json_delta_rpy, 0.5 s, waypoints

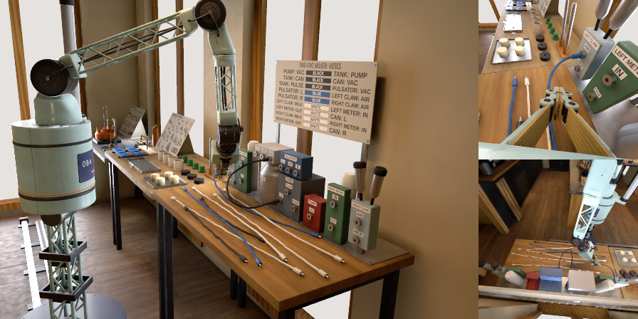R 625 359 106, -20 67 -71, 96 29 0, 0. Base. Camera 947 -1480 639, -12 96 -24, 99 13 2

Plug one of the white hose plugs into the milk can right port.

{"arm": {"position": {"x": 0.4, "y": 5.5, "z": -12.3}, "rotation": {"roll": 0.0, "pitch": 0.0, "yaw": 2.8}, "grip": 0.19}, "base": {"forward": 0.1, "left": 0.0, "turn_left": 0.0}}
